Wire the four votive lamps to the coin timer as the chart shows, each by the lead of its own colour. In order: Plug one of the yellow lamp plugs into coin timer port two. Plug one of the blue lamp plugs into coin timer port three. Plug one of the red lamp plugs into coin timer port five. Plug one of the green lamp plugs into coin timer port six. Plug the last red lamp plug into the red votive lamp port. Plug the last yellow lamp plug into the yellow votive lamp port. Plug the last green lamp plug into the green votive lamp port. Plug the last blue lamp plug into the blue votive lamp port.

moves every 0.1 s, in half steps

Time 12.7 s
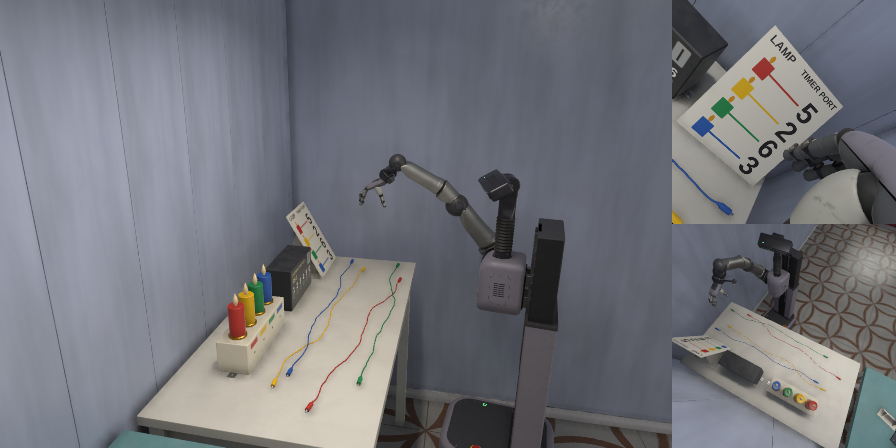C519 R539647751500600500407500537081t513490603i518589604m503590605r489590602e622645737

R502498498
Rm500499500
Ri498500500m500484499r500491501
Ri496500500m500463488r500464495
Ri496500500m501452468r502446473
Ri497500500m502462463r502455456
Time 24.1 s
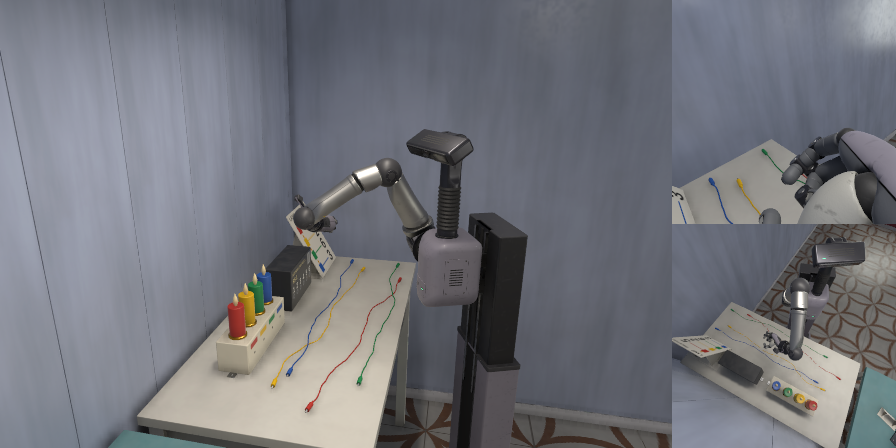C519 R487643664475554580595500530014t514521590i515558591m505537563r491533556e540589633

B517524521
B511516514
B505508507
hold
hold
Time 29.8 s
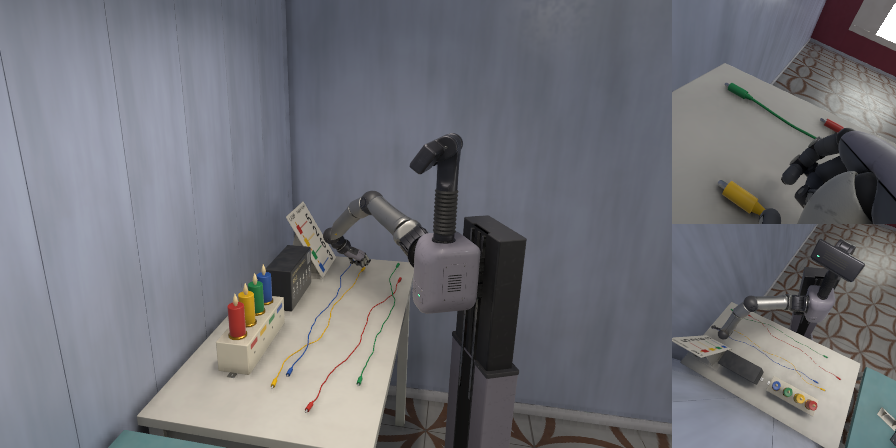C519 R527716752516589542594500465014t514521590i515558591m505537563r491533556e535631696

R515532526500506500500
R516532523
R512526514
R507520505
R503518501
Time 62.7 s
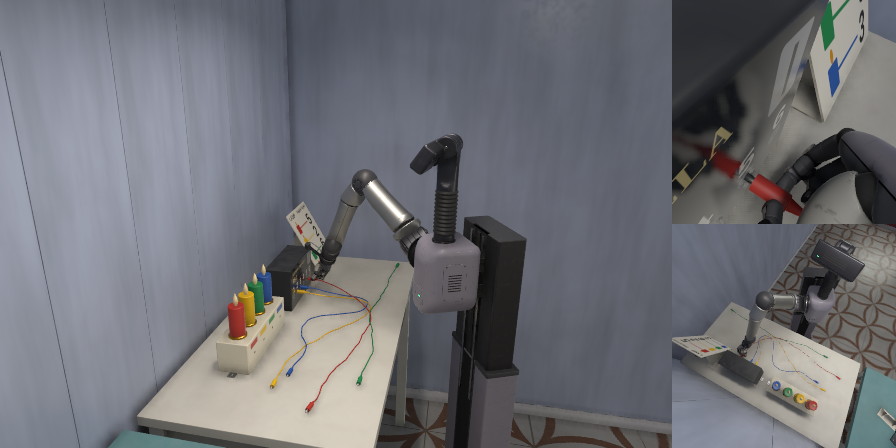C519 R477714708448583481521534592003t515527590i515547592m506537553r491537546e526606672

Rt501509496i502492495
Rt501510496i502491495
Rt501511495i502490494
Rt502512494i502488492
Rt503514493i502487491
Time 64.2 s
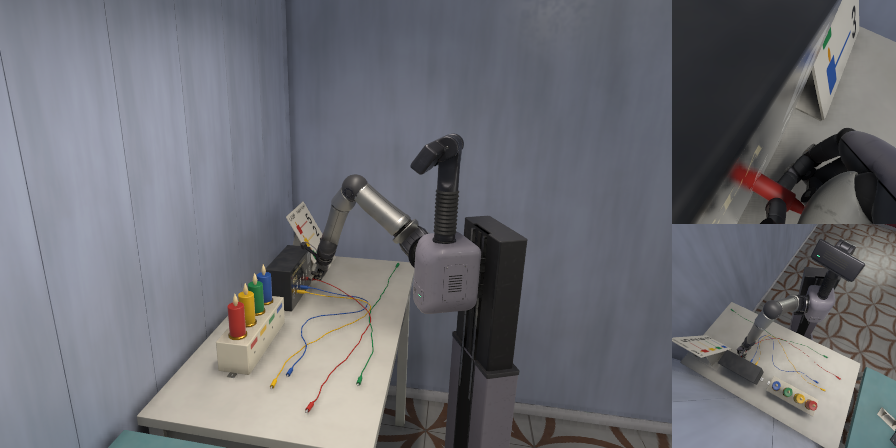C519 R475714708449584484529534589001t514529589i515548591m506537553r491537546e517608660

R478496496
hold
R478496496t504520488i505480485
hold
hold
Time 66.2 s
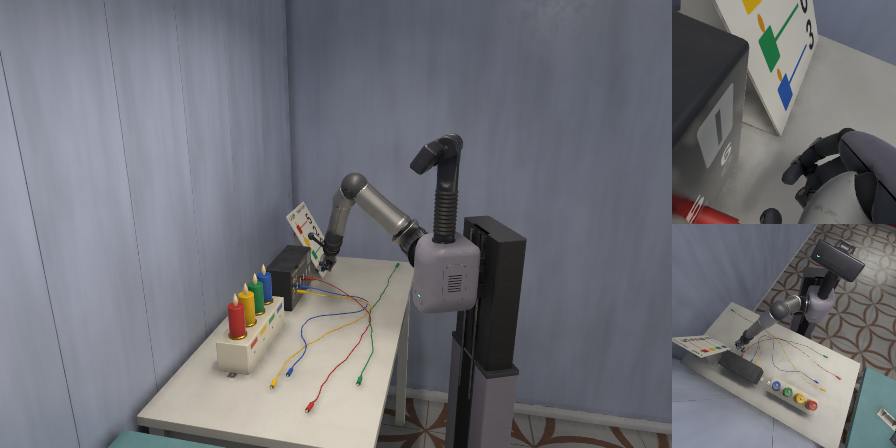C519 R486706714449586492541532585013t514521590i514559591m506536561r491534554e516605650

R628480569508568485500
R631490572508570485500
R631498572510572484500
R632502574510572484500
R632506574510572484500
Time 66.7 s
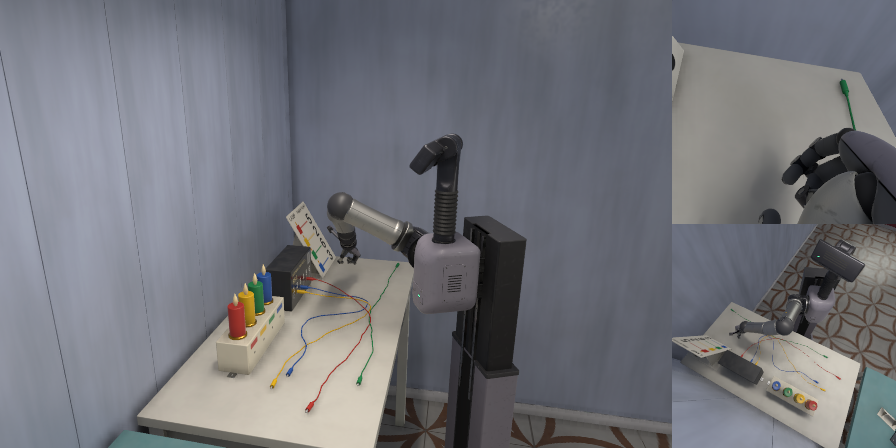C519 R512704729461590518579522557014t514521591i514559591m506537562r491534555e504620643

R632506574510572484500
R632510574510572484500
R633512576510574484500
R633518576510572484500
R631526577510572484500
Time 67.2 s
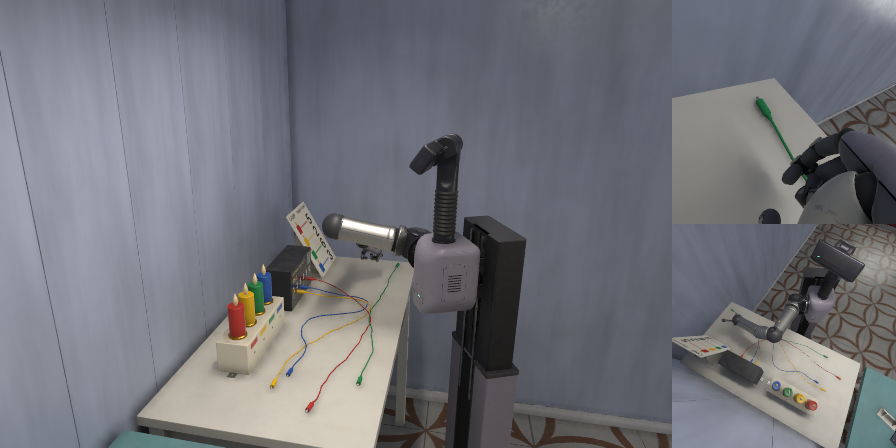C519 R539707745486592537599510512014t514521591i514559591m506537562r491534555e501641656

R628538574510570484500e540610610
R621544570508566485500e556606609
R604542559507556487500e561584597
R582534546506544490500
R552520527506528495500
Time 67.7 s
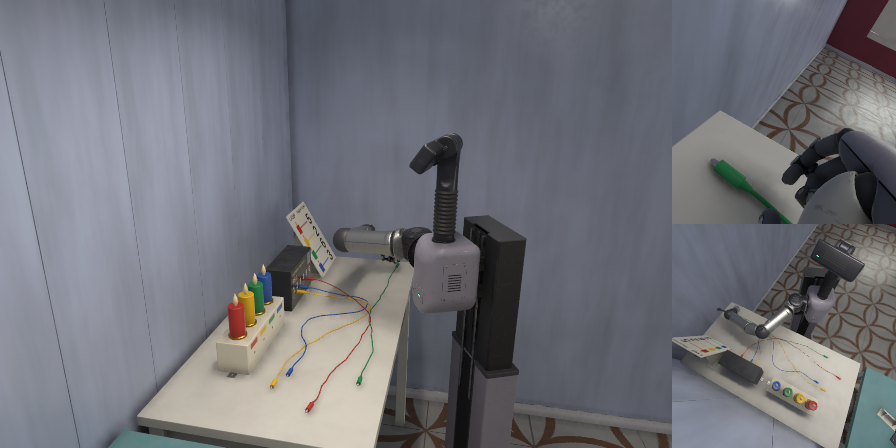C519 R563715759512590542595501470014t514521591i514559591m506537562r491534555e510660676

hold
hold
hold
R499498498500500500500
hold
hold
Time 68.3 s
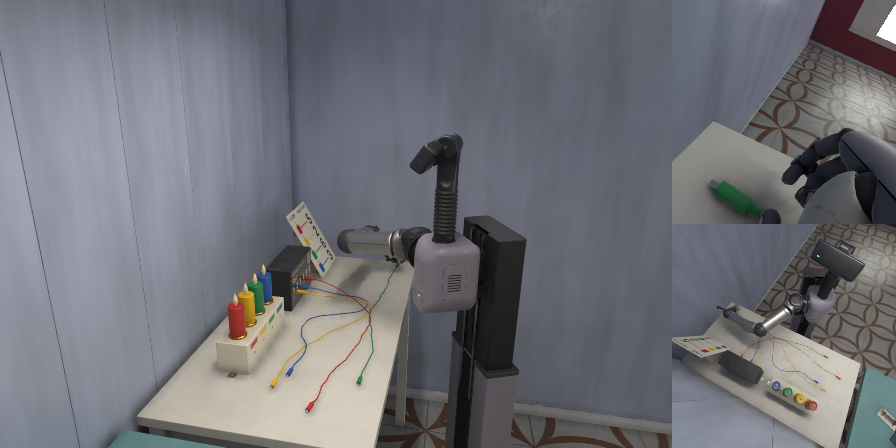C519 R566716760516589542593500464014t514521591i514559591m506537562r491534555e513662679

R508514516
R514528531
R517536534
R513534525t501504500i501496500
R506530512t501505500i501495500
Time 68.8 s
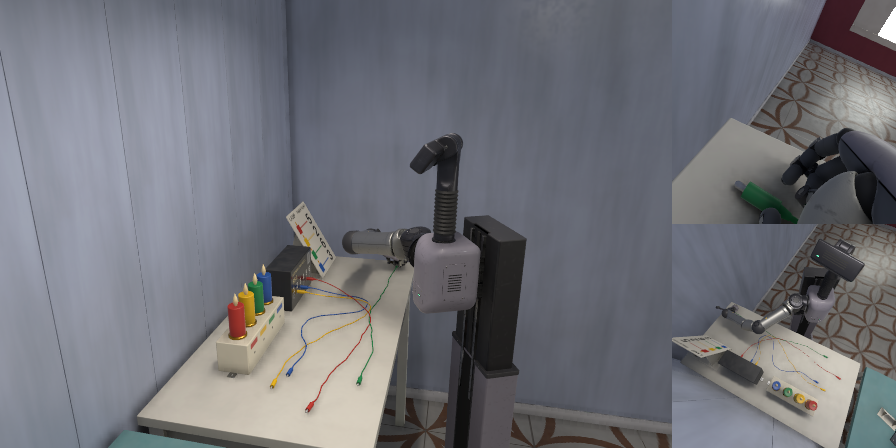C519 R568722766516589542593500464012t514523591i514557591m506537562r491534555e518665684

R502526504
R500518500i500495500
Rt500501500i500495500
Rt500501500
R501500497t500502500i501495500
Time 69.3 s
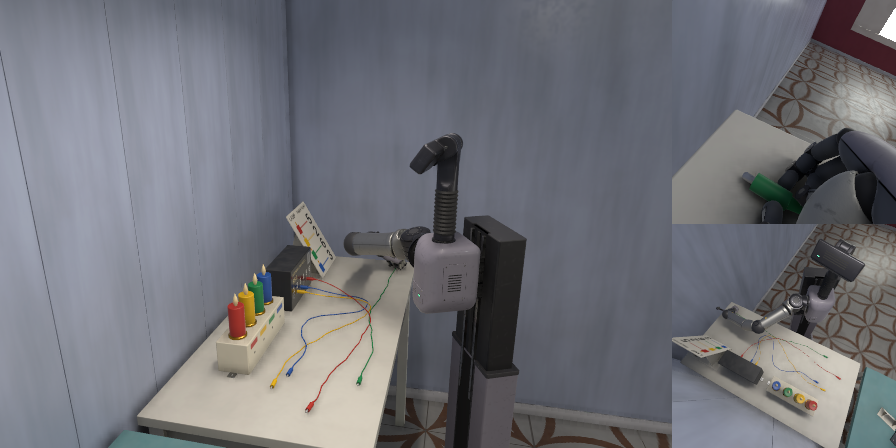C519 R568725766516589543593500464005t515526591i515550592m506537562r491534555e519666685

Rt499503500i500497500
Rt500502498i501496498
Rt501511494i502489493m500500498r500500498
Rt502518488i504483487m500500497
R501486497500496500500t501513493i502488492r500500497
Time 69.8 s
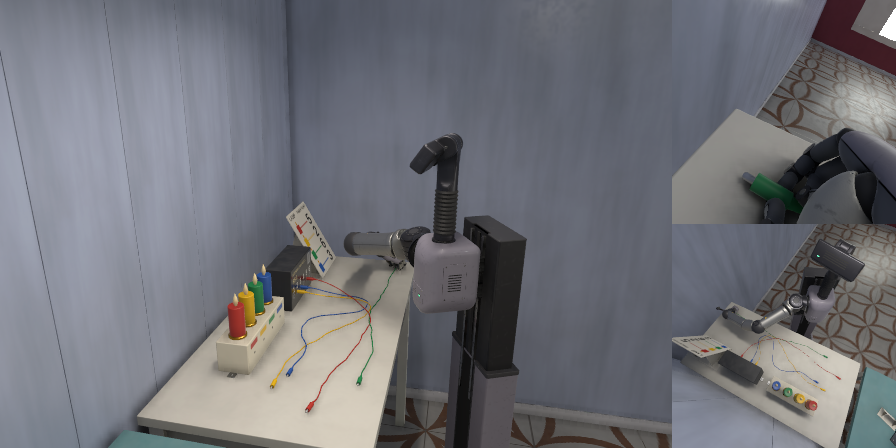C519 R569725766516589542593500464001t515528589i516547590m506537560r491534554e519666685

R503462496498490501500t501510496i502491496m500500497
R497440495497482504500t501506498i501494498r500500498
R482430491496472506500t501506498i499494498m500500497r500500498
R454438485495460507500r500500498
R424454478494446510500m500500497r500500498
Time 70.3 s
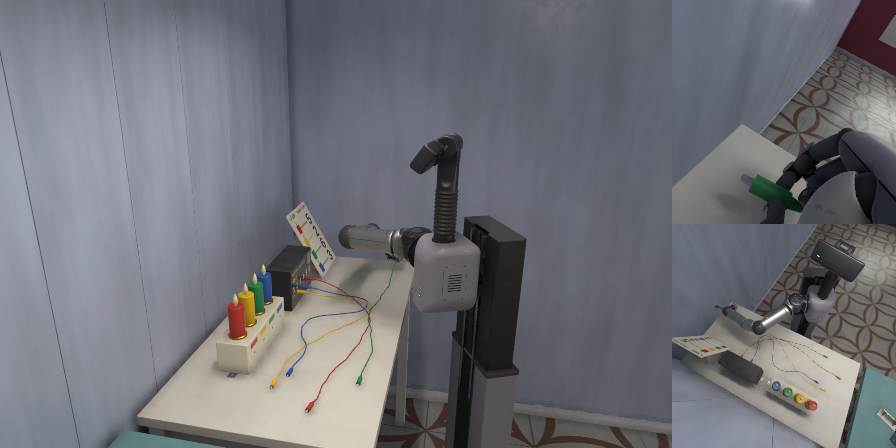C519 R564715765506591542598503481002t515528590i516548592m506537556r491534551e514659682

R400470475492438511500r500500498e454434445
R386478471491434514500m500500498r500501498e460432444
R382484466491432514500i501494497m500501498r500501498e469420444
R384486458491430514500e479410450
R388488447491430514500
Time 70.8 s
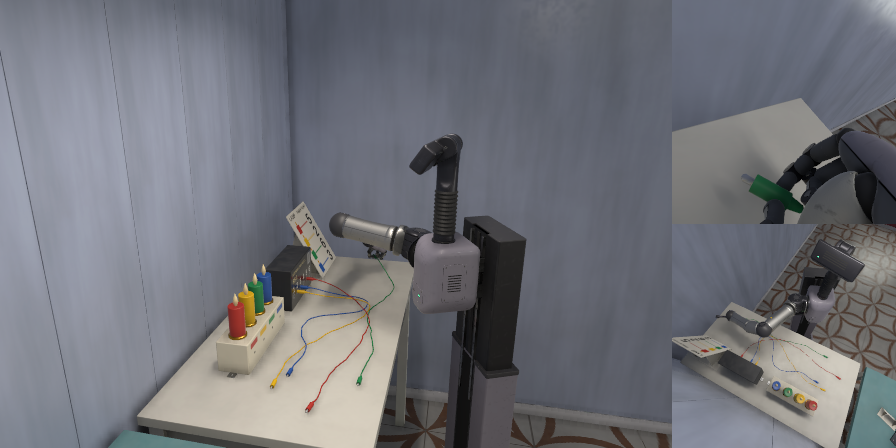C519 R541711758480592533596512526003t515528590i515548592m506538553r491535548e506643670

R392490434491430514500i501493496r500501499
R396492421491430514500t502509496i502491495
R402494409489430514500t502510495i502490494
R404496401489430514500t502512494i502489493r500501499
R407498397489430514500t502513494i502488493
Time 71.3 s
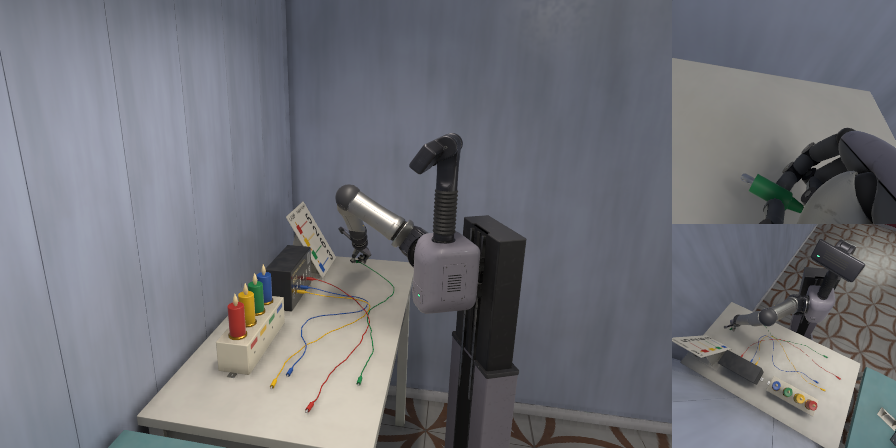C519 R520710741459591512571523566002t515528590i517547591m506538553r491536547e512617665

R404500392491434514500t502514493
R402498384490438512500
R400500383492446511500t502509496i502491496
R401504391494454510500t501505498i501495498m500500499
R411512415496460509500
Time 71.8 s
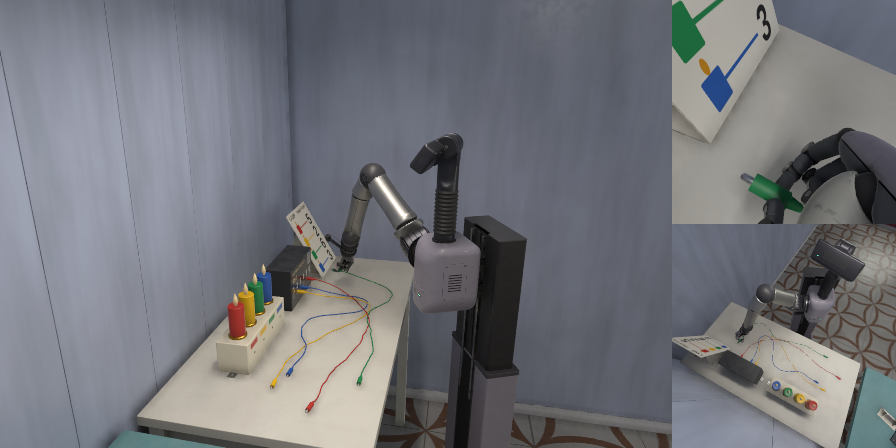C519 R500711719452587489539532586002t515528590i516548592m506538553r491536547e533600673

R425518451496464509500i500494497
R447518480496472506500
R469512496
hold
hold
